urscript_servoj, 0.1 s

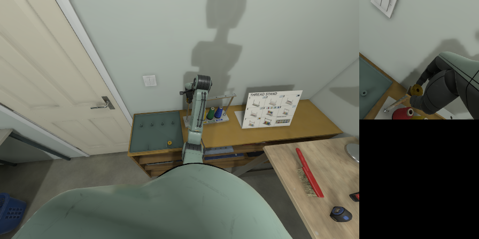R joints -14 32 105 13 -100 -14, 670 217 286, 3 2 -100, 82 58 4, 14, tips 20 34 148, 21 79 150, 8 54 76, -13 52 67. Torso joints 744. Base. Head 24 54. Camera 97 30 865, 54 24 -81, 41 -91 0
servoj([-0.2498, 0.5649, 1.8321, 0.2291, -1.7425, -0.2515])
rq_move(225)
set_thumb([0.020, 0.034, 0.148])
set_index([0.021, 0.079, 0.150])
set_middle([0.008, 0.054, 0.076])
set_ring([-0.013, 0.052, 0.067])
set_torso([0.744])
set_base([0.000, 0.000, 0.0000])
set_head([0.4203, 0.9374])

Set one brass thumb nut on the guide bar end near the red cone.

servoj([-0.2502, 0.5631, 1.8285, 0.2285, -1.7392, -0.2518])
rq_move(223)
set_thumb([0.019, 0.031, 0.148])
set_index([0.021, 0.082, 0.150])
set_middle([0.008, 0.054, 0.078])
set_ring([-0.013, 0.051, 0.070])
set_base([0.000, 0.000, -0.0003])
